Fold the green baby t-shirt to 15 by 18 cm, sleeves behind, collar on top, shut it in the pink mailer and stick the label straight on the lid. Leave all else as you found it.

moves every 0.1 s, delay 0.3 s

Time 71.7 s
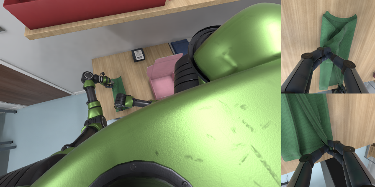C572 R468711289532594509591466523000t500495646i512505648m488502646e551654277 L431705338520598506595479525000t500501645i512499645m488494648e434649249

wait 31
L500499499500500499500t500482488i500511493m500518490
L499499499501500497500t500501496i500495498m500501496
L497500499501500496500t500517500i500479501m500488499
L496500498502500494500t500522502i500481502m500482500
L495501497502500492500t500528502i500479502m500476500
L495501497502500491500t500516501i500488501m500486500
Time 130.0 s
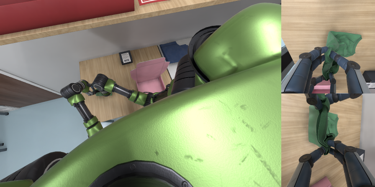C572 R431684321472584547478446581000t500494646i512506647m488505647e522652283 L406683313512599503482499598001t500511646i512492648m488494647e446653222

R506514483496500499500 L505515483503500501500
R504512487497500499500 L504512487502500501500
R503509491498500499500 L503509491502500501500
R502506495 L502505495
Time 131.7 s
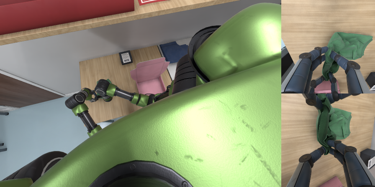C572 R434691310475588540476454586000t500494646i512506647m488505647e526652282 L408690303510599507482495598001t500511646i512493647m488494647e453653211

R495499517499500500500 L494498520492500498500
R495501519496500499500 L494500521492500498500
R494503520494500498500 L494503522492500498500
R495506521493500498500 L494505523492500498500
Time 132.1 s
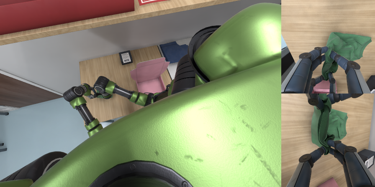C572 R432690316474588541477454585000t500494646i512506647m488505647e523652283 L406689309513599499482503598001t500511646i512492647m488494647e447653220

R494507521493500498500 L494507523492500498500
R495508520493500498500 L494508523492500498500
R495509520493500498500 L495509522491500498500
R496510519492500498500 L495510521491500498500
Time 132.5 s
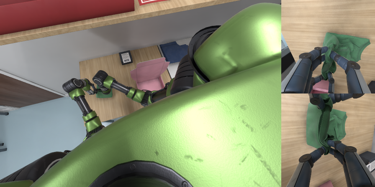C572 R430692323476591534476461589000t500494646i512506647m488505647e518650287 L404691317516598489482514597000t500511646i512492648m488494647e441652231

R496511518490500498500 L495512521490500498500
R496513518489500498500 L495514520490500498500
R496515517489500497500 L495516520490500498500
R496517516489500497500 L496518518490500498500
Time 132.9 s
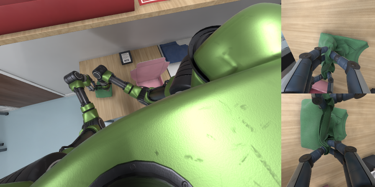C572 R428695330479594525475470592000t500494646i512506647m488504647e512648292 L402694324519596477483526595000t500511646i512492648m488494647e435648243

R497516514490500497500 L497518516491500498500
R498514511491500498500 L497516513492500498500
R499511508493500499500 L498512509494500499500
R500508505495500499500 L499509506496500499500
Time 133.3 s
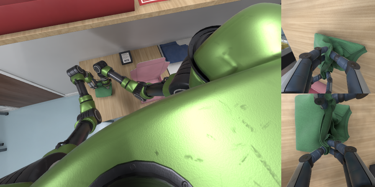C572 R426701335483598512474484595000t500494646i512506647m488504647e506644299 L400700331522591465484539591000t500510645i512492648m488494647e430641255

R501504503 L501505503
hold
hold
hold
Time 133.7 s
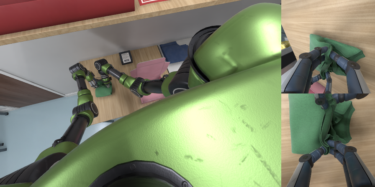C572 R425705338485599503473493596000t500494646i512506647m488504647e501640304 L399705334524587458485546587000t500510645i512492648m488494647e426635264

hold
hold
hold
hold
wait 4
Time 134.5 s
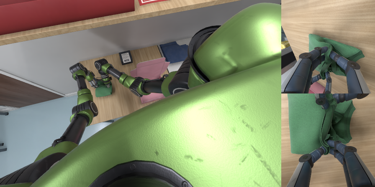C572 R426706338485599503473493596000t500494646i512506647m488504647e501639305 L399705334524588458485546588000t500510645i512492648m488494647e426634265

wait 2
R500499500499500500500
R500500502
R499500504498500500500
R499500505497500500500 L500500499
R499500507497500499500
R499500508496500499500 L500501499
R498499507496500499500
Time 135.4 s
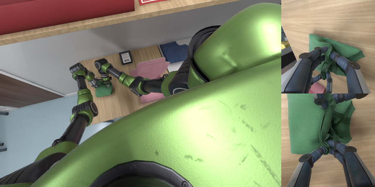C572 R425706339485599502473494596000t500494646i512506647m488504647e500639306 L399705334524588458485546588000t500510645i512492648m488494647e426634265

R499499506
R500499504498500499500
R500500503
R500499502499500500500 L501500499
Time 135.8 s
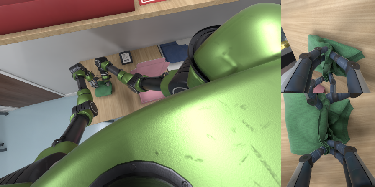C572 R425706341486599498473498596000t500494646i512506647m488504647e496635310 L399706334524588458485546588000t500510645i512492648m488494647e426634265

hold
hold
hold
R501499502501500500500t500526484i500480489 L500499501504500501500t500475486m500521489
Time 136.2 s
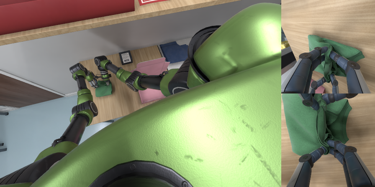C572 R424706343487599495473501596000t500494646i512506647m488504647e495633312 L399706334524588458485546588000t500510645i512492648m488494647e426634265

R500499504503500501500t500516490i500488493m500488493 L500499504507500502500t500484491i500513493m500512493
R499500506504500501500t500496497i500505498m500507498 L499500505509500503500t500502498i500496498m500495498
R499500506505500501500t500485499i500517499m500515499 L499500506510500503500t500514500i500484499m500483499
R499499506505500501500t500479501i500519501m500521500 L499500506510500503500t500517501i500483499m500481500
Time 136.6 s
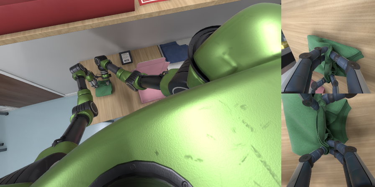C572 R424706344487599495473501596000t500494646i512506647m488505647e495633312 L399706335524589460485544589000t500510645i512492648m488494647e426635265

R500499506505500501500t500482501i500516501 L500500505510500502500t500515501i500485500m500484500
R500499506504500502500t500492501i500507501m500509501 L500500505510500502500t500506500i500494500m500493500
R500500506504500502500t500498500i500502500m500502500 L500500505509500502500t500501500m500499500
R500499506504500501500i500499500 L499500506508500502500
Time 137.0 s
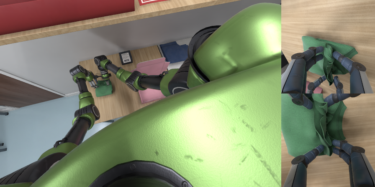C572 R423706346486599500473496596019t500481645i512519646m488517646e495633312 L398707337521593469484534593023t500521645i512480646m488481646e428638261

R500499506504500501500i500499500 L499499506508500502500t500494499i500504500m500504500
R499499506504500501500 L500499505508500502500t500490497i500508498m500507498
R499499505504500501500 L500499505508500503500t500489497i500509498m500508498
R500499505504500501500 L500500504508500502500t500494499i500505499m500505499
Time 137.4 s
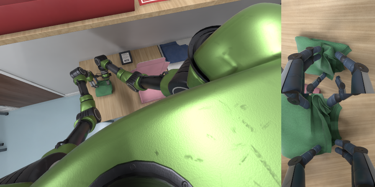C572 R423706349484599505473491596035t500473645i512526647m488525647e496634312 L397707340518596480483523596036t500527645i512474646m488474646e429641257

R500499505504500501500 L500499505508500502500t500499501
R500499505503500501500 L499499505508500502500t500510503i500493502m500493502
R500499505503500501500 L500500505507500502500
R500499505504500501500 L500500505507500502500i500494501
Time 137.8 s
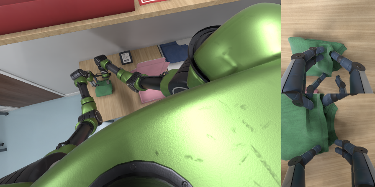C572 R422706351483598510474485595034t500473645i512525647m488525646e496634311 L397707342515598491482512598017t500516643i512483645m488482645e431643253

R500499505504500501500 L500499505507500502500
hold
L500499500503500501500
R501499500
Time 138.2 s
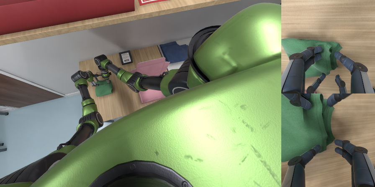C572 R422706354481597515474481595034t500473645i512525647m488525646e496635311 L397707345513599499482503598033t500526645i512476646m488476646e432644251

hold
hold
R501497499 L501497500
R501494498501500500500 L501494499
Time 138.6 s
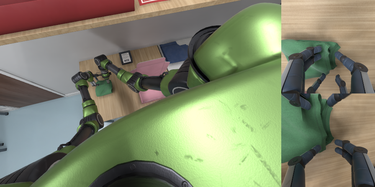C572 R422706354481597516474479594034t500473645i512525647m488525646e496635311 L396707345512599503482499598034t500526646i512475646m488475646e433645249

R502491497 L501491498
R502489496502500501500 L501489496
R503488494502500501500 L502487495
R503487491503500501500 L502486492
R503489487 L503488489501500500500
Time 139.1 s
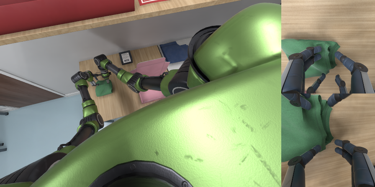C572 R422705354481597517474479594034t500473645i512525647m488525646e497636310 L396706345512599503482499598034t500526646i512475646m488475646e433645249

R504491484502500500500 L503490485503500501500
R505493480502500500500 L505492480504500501500
R506494476 L506493476504500501500
R506494473502501500500 L507494473504500501500
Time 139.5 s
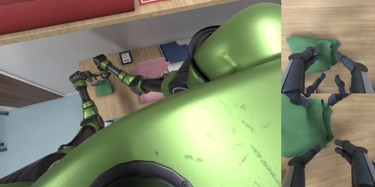C572 R423701351480596519474476594034t500473645i512525647m488525646e500638307 L397701343512599504482499598034t500526646i512475646m488475646e434646247

R506495471 L507494472504500501500
R507497472501500499500 L507496472504500501500
R507498472501500499500 L506498473504500501500
R506499474500500499500 L507499474504500501500
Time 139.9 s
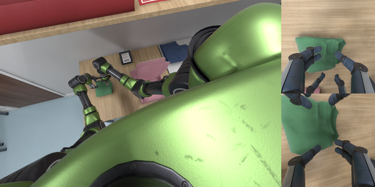C572 R424698344480596522474474593034t500473645i512525647m488525646e504642301 L398699335510599509482493598034t500526646i512475646m488475646e438650238

R506501475499500499500 L506500476505500501500
R506501476 L506501477505500501500
R507502476498500499500 L506502478505500501500
R506502479 L506503480504500501500
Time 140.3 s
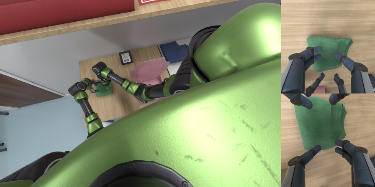C572 R426698335481595523474473593034t500473645i512525647m488525646e508646296 L400698327509599513482489598034t500526646i512475646m488475646e443652227

R506503482499500499500 L505503483504500501500
R504502486499500499500 L504503487503500501500
R503502490 L503502491502500501500
R502501494 L502501494501500501500
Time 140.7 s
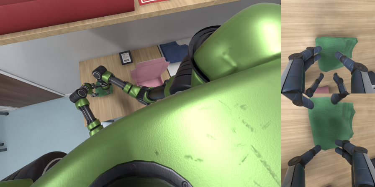C572 R428698326482596521474475593034t500473645i512525647m488525646e511647292 L402698319507598520482482597034t500526646i512475646m488475646e448653218

hold
hold
hold
R501501499 L501501499
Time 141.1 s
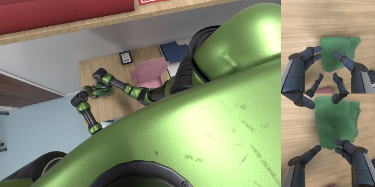C572 R429699322483596521474476593034t500473645i512525647m488525646e512648291 L403699315506597523483479596034t500526646i512475646m488475646e451654214

R500502498 L501502498
R500505497499500500500 L501505497
R500506496 L501506496499500500500
R500509496499500500500 L501509495
R500511495499500500500 L501510494498500500500
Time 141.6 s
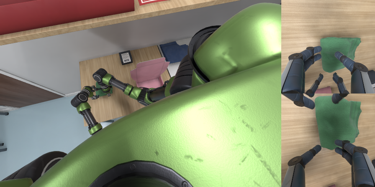C572 R429700322483596520474476593034t500473645i512525647m488525646e512648291 L403700315506597523483479596034t500526646i512475646m488475646e451654213

R500512495498500499500 L501511495498500501500
R500511496 L501511496
R500512498 L501512497
R500512499499500500500 L501512498499500500500
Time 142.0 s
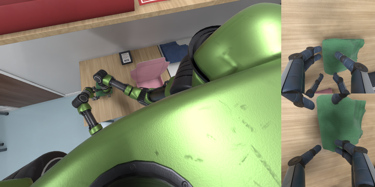C572 R429703321484597519474477594034t500473645i512525647m488525646e512648291 L403703313506597522483480596034t500526646i512475646m488475646e452654213

R501512499 L500512499
R501512500 L501512500
R501511500 L501511500
R501509500 L501509499
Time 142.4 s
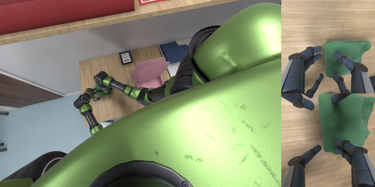C572 R429708320485597517474479594034t500473645i512525647m488525646e512648291 L403707312506598520483481597034t500526646i512475646m488475646e452654212

R501507499 L501507499
R501505499 L501505499
R501503499
hold
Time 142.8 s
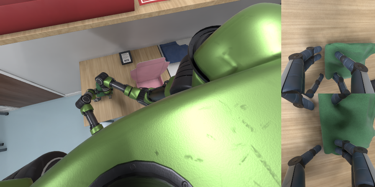C572 R429711320485597517474479594034t500473645i512525647m488525646e511648291 L403711312506598519483482597034t500526646i512475646m488475646e452654213

hold
hold
R501501501502500501500t500504500i500495500m500496500 L500500501502500501500t500495500i500504500m500505500
R501501502505500501500 L500500501504499501500
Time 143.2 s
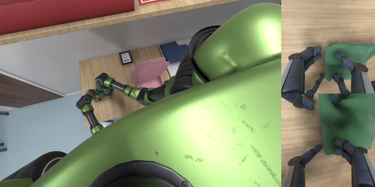C572 R429713320484597517474479594034t500474645i512525647m488525646e511648291 L403713312506598520483482597034t500526646i512475646m488475646e452654213

R500501502506500502500t500504500i500495500m500496500 L500501501506499502500t500495500i500504500m500505500
R500501502507500502500t500504500i500495500m500496500 L500500502506500502500t500495500i500504500m500505500
R500501502507500502500t500504501i500495500m500496501 L500500502506500502500t500495500i500504500m500505500
R501501502507500502500i500495500m500496501 L500501503507500502500t500495500i500504501m500505500
R500501502509500502500t500503501i500494500m500495500 L500501502509500502500t500494500i500504500m500505500
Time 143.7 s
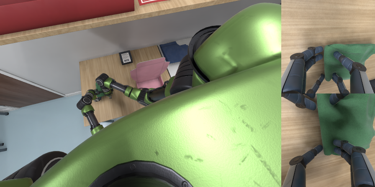C572 R429713320483596521474475593026t500478645i512521647m488521646e512648290 L403713313504597523482478596026t500522646i512479646m488480646e453654212

R501501502511500503500t500504501i500494500m500494500 L501501502510500502500t500494500i500504500m500505500
R501501502512500503500t500505500i500494500m500494500 L501501502511500503500t500494500i500504500m500505500
R501501502513500504500t500505500i500494500m500494500 L501501502512500503500t500494500i500504501m500505500
R500501502513500504500t500505500i500494500m500494500 L501501502512500503500t500493499i500504500m500506499
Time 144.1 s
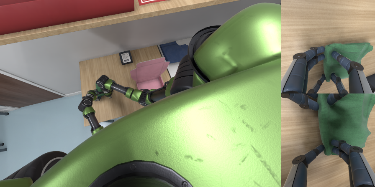C572 R428713321481594529475467591016t500483645i512516647m488517647e514649289 L403713314502595532483469594015t500517646i512484646m488485647e454653210

R500501502513500503500t500505500i500493499m500493499 L500501501512500503500t500493499i500505500m500506499
R500500501509500502500t500506500i500492499m500493499 L500500501t500497499i500505500m500506500
Rt500501500i500492499m500492499 Li500506500m500506500
Rt500501499i500496498m500492499 Li500506499m500507499
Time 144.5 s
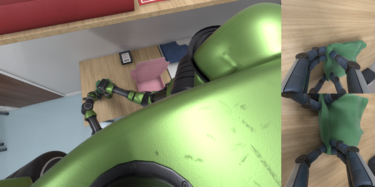C572 R428713322478588541476454586007t500488646i512511648m488512647e518650286 L403713315499590543484458589007t500512647i512488647m488489647e457653207

Rm500491498 Li500507499m500508499
Rt500513495i500488495m500490495 Li500507499
Rt500522490i500481492m500484491 L501500500i500508499
Rt500528484i500476488m500478487 Lt500492497i500506498m500507497
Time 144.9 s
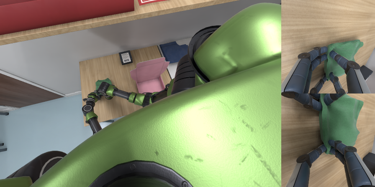C572 R428713323476583550477445581003t500488647i512508649m488508649e520651285 L402713315497586550485450585003t500512647i512491648m488493648e457653206

Lt500482492i500513494m500515493
Rm500478488 Lt500473486i500519489m500522488
Rt500524486 Lt500470483i500522488m500523487
hold
